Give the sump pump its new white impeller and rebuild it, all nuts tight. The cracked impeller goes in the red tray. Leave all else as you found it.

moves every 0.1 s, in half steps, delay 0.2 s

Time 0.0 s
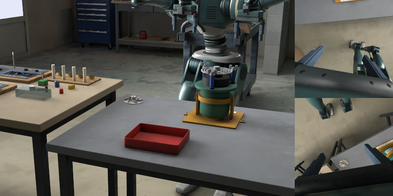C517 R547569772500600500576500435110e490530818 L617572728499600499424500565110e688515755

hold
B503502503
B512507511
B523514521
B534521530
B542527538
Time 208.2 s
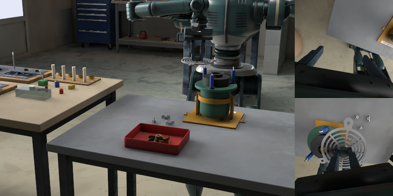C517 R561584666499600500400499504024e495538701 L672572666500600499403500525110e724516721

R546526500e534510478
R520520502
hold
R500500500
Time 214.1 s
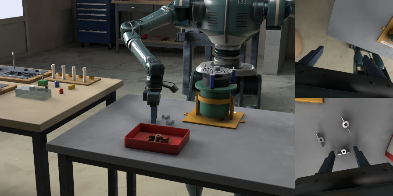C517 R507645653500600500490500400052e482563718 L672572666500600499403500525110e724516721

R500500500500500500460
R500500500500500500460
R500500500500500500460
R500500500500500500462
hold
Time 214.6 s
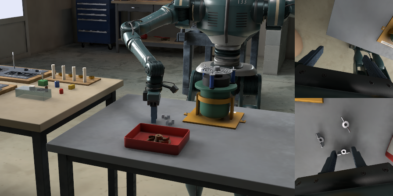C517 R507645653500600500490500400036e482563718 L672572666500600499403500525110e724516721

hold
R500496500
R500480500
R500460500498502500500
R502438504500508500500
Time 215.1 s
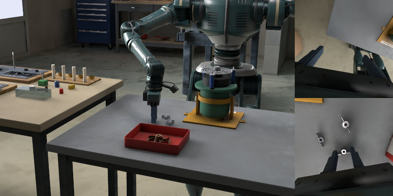C517 R508644653500600500490500400035e482563718 L672572666500600499403500525110e724516721

R509420505500514500500
R517410510500518500500
R528406515500518500500
R539408519502518500500
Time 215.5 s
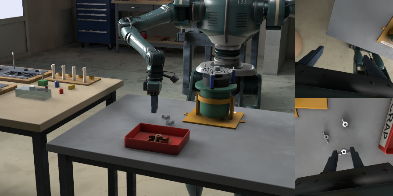C517 R509629654500600499483499401035e478556721 L672572666500600499403500525110e724516721

R547414523502518500500
R554422528502520500500
R562426531500520500500
R569432534500520500500e506470487
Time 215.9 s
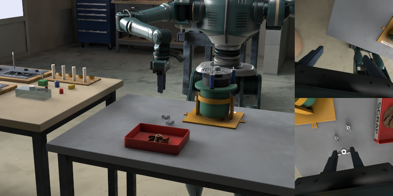C517 R520608659500600500467500406035e477549721 L672572666500600499403500525110e724516721

R571438536500520500500e512472480
R575446537500518500500e513474476
R579452539500518500500
R581456541502520500500
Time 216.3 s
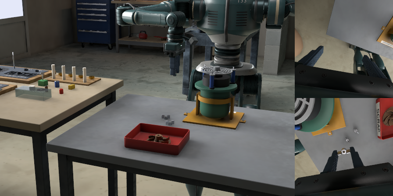C517 R533595667500600499455499411035e479543718 L672572666500600499403500525110e724516721

R583462540502520500500
R583476540500520500500
R581490539500518498500
R560508529500514498500
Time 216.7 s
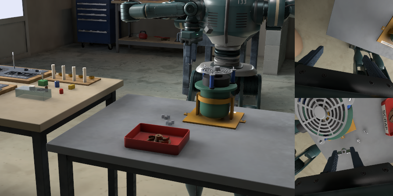C517 R553586677499600500441499419035e486539709 L672572666500600499403500525110e724516721

R536520518500510498500
R515518508
R504508503500502500500
hold
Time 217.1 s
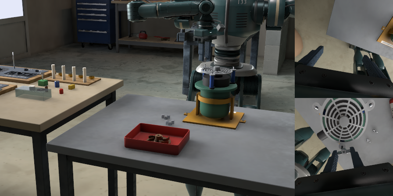C517 R562588682500600500435500424035e491540705 L672572666500600499403500525110e724516721

hold
hold
R500504500
R500508500
R500512500
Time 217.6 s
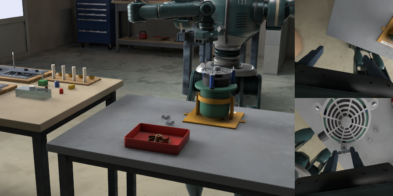C517 R563589682500600500435500424035e491540705 L672572666500600499403500525110e724516721

R500514500
R500514500500508500500
R500508500500546500500
R500502500500588500500
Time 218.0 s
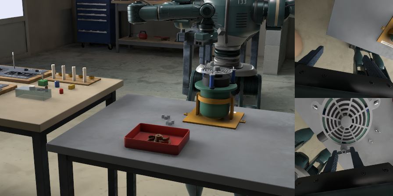C517 R563592682500600500433500426035e491541705 L672572666500600499403500525110e724516721

R500502500500608500500
R500502500500604500500
R500498500500564500500
R500496500500524500500
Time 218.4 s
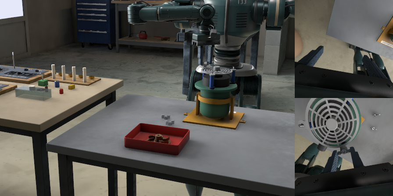C517 R563592682500600500401500488035e491542705 L672572666500600499403500525110e724516721

hold
hold
R500494500500500500511
Re500490500
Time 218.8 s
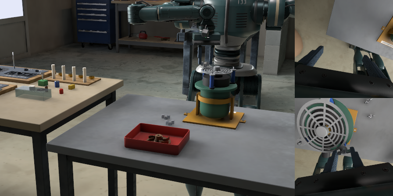C517 R563592682500600500400500498035e491542705 L672572666500600499403500525110e724516721

hold
hold
R500502498
R500502484
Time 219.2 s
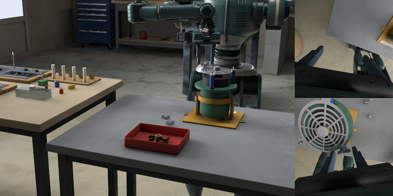C517 R563591682500600500400500498046e491540705 L672572666500600499403500525110e724516721

R503500473
R510500479
R517500494500498500500
R513500523500486500500
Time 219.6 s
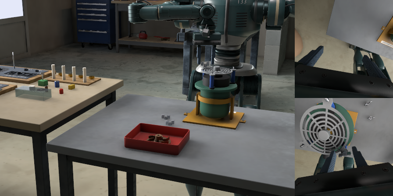C517 R563591678500600500400500498046e493540703 L672572666500600499403500525110e724516721

R506500546500476500500
R506500550500470500500
R511500543500470500500
R519500528500470500500
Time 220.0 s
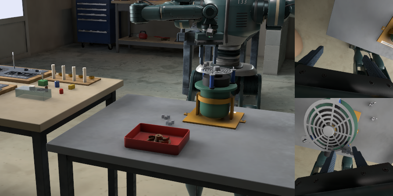C517 R566591685500600500402500482046e493540703 L672572666500600499403500525110e724516721

R524500515500468500500
R528500501502468500500
R529500488502470500500
R519500478500470498500
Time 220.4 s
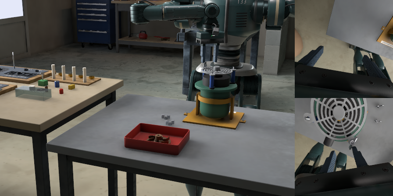C517 R570591689499600500408499460046e496541701 L672572666500600499403500525110e724516721

R511500471500470498500
R496500470500470500500
R485500478500468500500
R472500487500470500500
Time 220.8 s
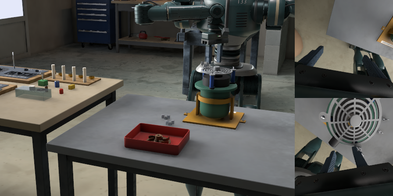C517 R573591685500600500418500442046e499541699 L672572666500600499403500525110e724516721

R463500496498470500500
R461500511498470500500
R462500523500470500500
R468500532502470500500
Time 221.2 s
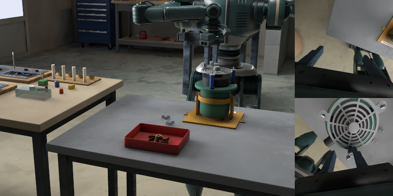C517 R567591683500600500434500425045e493542703 L673572666500600499403500525110e724516721

R478500537500470500500
R494500535500470502500
R506502530500470502500
R519500522502468500500
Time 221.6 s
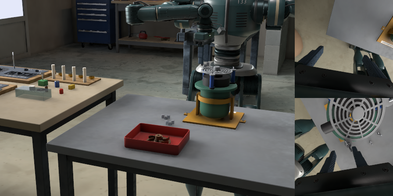C517 R561591690500600499456499410046e488542707 L672572666500600499403500525110e724516721

R527500511502468500500e518494482
R530500498500470500500
R529500488500470500500
R520500479500470500500
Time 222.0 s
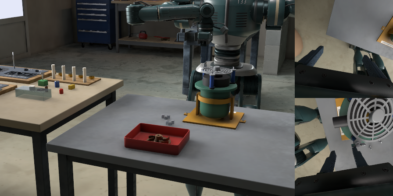C517 R564591693500600500475500403046e491541704 L672572666500600499403500525110e724516721

R507500473500470500500
R490500471500470498500
R479500472500470498500
R465500478500470500500
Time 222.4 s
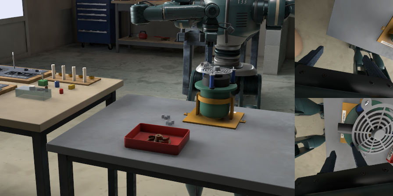C517 R568591689500600500498500400045e494542703 L672572666500600499403500525110e724516721

R456500487500470500500
R453500498500470500500
R459500509500470500500
R472500518498470502500
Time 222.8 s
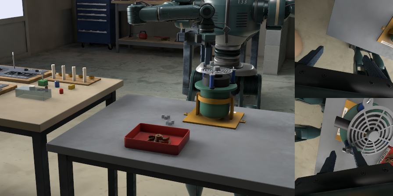C517 R560591685500600500521500402046e487542708 L673572666500600499403500525110e724516721

R483500524500470502500
R495500529502470500500
R510500529500470500500
R521500522500468500500
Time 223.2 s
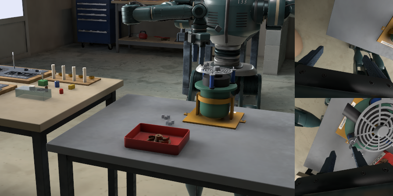C517 R555591688500600500543500410046e483543712 L673572666500600499403500525110e724516721

R529500511502468500500
R530500498502470500500
R525500487500470500500
R513502474500468500500
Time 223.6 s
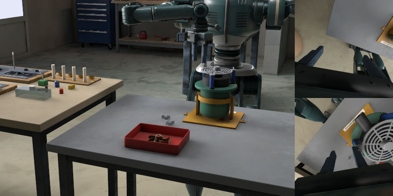C517 R560591692500600500565500424046e487543709 L672572666500600499403500525110e724516721

R506500465500468500500
R493500461500470500500
R481500460500470500500
R470500465500470500500
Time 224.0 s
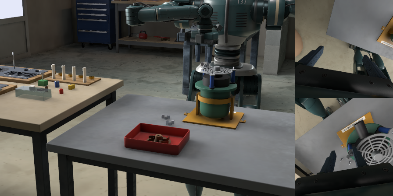C517 R561591685500600501581501442045e489543706 L673572666500600499403500525110e724516721

R469500476500472500500
R490500487498484500500e495494505
R513500494498496500500e507490491
R529500507e520494481
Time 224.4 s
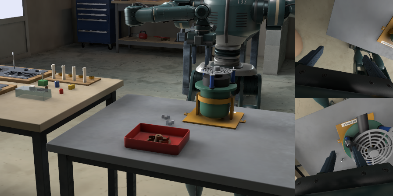C517 R556591680500600501591500458046e487543708 L672572666500600499403500525110e724516721

R534500516
R522500513
hold
R500500500
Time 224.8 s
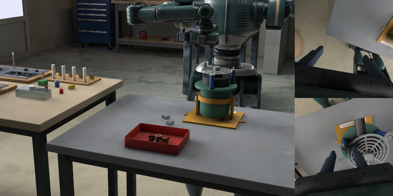C517 R562591682500600500591500458046e491542705 L673572666500600499403500525110e724515721

hold
R500500500500500500460
R500500500500500500460
R500500500500500500461
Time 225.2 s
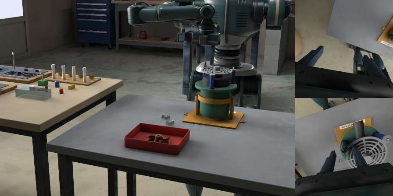C517 R562591682500600500591500458035e491542705 L672572666500600499403500525110e724515721

hold
hold
hold
hold
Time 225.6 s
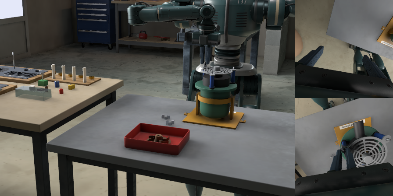C517 R562591682500600500591500458004e491542705 L672572666500600499403500525110e724515721

hold
R500500500500508500500
R500500500500546500500
R500500500500588500500
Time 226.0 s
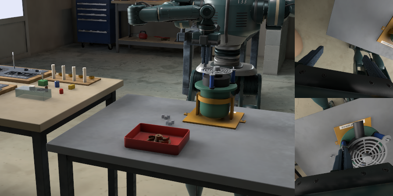C517 R562591682500600500590500456003e491542705 L672572666500600499403500525110e724515721

R500500500500606500500
R500500500500602500500
R500500500500566500500
hold
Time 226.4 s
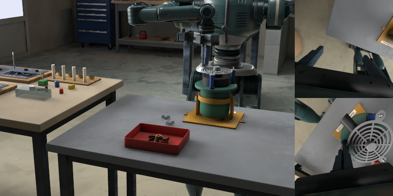C517 R562591682500600500540500408003e491543705 L672572666500600499403500525110e724515721

hold
hold
R500500500500504500540
R500500500500504500540
R500500500500502500540
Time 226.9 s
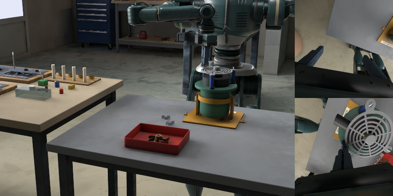C517 R562591682500600500531500405004e491543705 L672572666500600499403500525110e724515721

R500500500500500500539
hold
hold
hold
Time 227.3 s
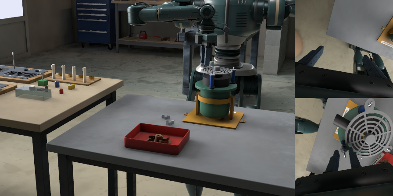C517 R562591682500600500530500405035e491543705 L672572666500600499403500525110e724515721

hold
R500490500
R500472500
R488462487498512500500
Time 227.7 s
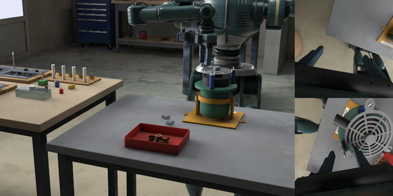C517 R562591682500600500530500405052e491542705 L672572666500600499403500525110e724515721

R464466468498532500500
R442486451500548500500
R430514440500556500500
R430540436500558500500
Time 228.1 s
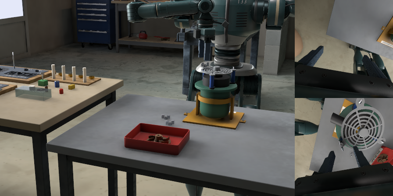C517 R555584676500600500509500400052e488539707 L672572666500600499403500525110e724515721

R432552438500558500500
R434562441500558500500e488518514
R439568445500558500500e491522511
R444574450498558500500
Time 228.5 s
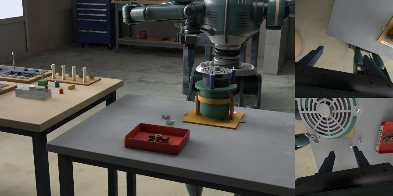C517 R542593663500600500470500405052e484544711 L672572666500600499403500525110e724516721

R448582456498558502500
R455588459500560502500
R463592464500558500500
R472596471498558500500
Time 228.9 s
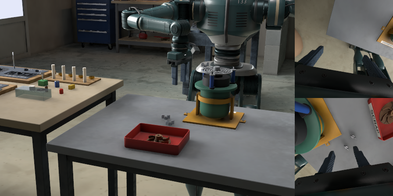C517 R530610652500600501432500427052e485551711 L672572666500600499403500525110e724516721

R479600480498556500500
R488588487498548500500
R495568495498538500500
R500542498498524500500
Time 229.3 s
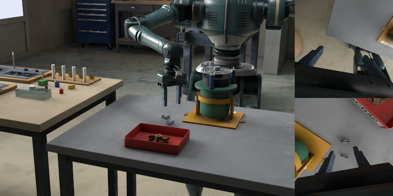C517 R524631647500600501407500463052e489561710 L672572666500600499403500525110e724516721

R500518500
hold
hold
R500498500500500500500
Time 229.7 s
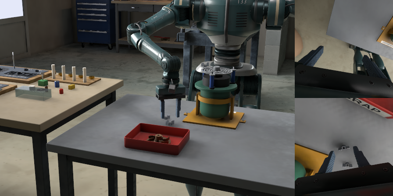C517 R524639646500600500403500477052e490564710 L672572666500600499403500525110e724516721

R500506500
R502520500
R502528500
R500524500
R500516500
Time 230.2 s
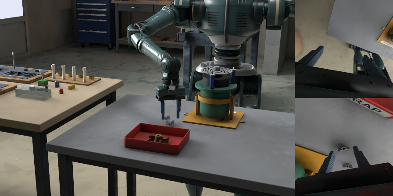C517 R524642646500600500403500477052e491566710 L672572666500600499403500525110e724516721

R500510500
hold
R500502502
hold
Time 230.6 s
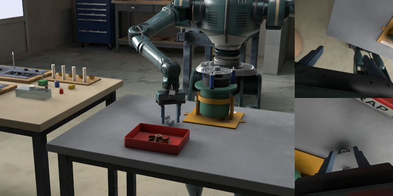C517 R524645646500600500403500477052e491567710 L672572666500600499403500525110e724516721

hold
hold
R500500500500500500460
R500500500500500500460
R500500500500500500460
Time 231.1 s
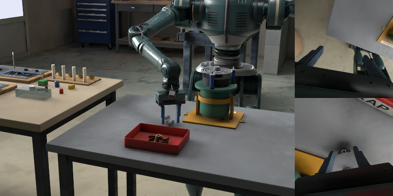C517 R524645646500600500403500477051e491567710 L672572666500600499403500525110e724516721

R500500500500500500462
hold
hold
R500490500
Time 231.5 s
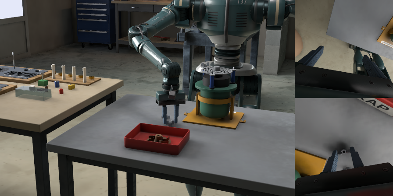C517 R524645646500600500403500477035e491567710 L672572666500600499403500525110e724516721

R500470500
R500446500500496500500
R502424500500492500500
R506408501500488500500
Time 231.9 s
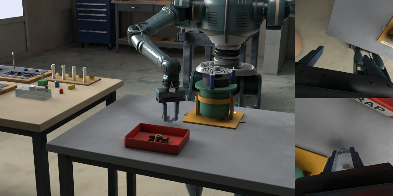C517 R524636646500600500403500475035e489564711 L672572666500600499403500525110e724516721

R513398505502486500500
R519396508502484500500
R527398509500484500500
R538402512500486500500
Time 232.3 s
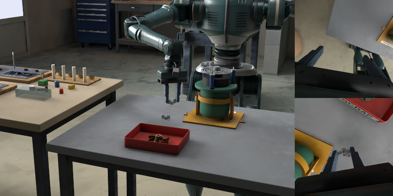C517 R527617647500600500406500466035e486555711 L672572666500600499403500525110e724516721

R548406516502486502500e508454485
R559414519502486502500e512456482
R567424522500486500500
R578436527500484500500
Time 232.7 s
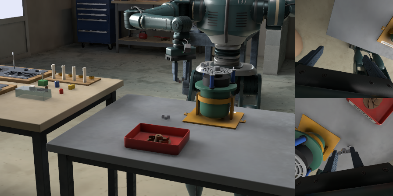C517 R539594652500600500411500454035e488545708 L672572666500600499403500525110e724516721

R586444528500484500500
R592460529502486500500
R596472531502486500500
R601484532500486498500
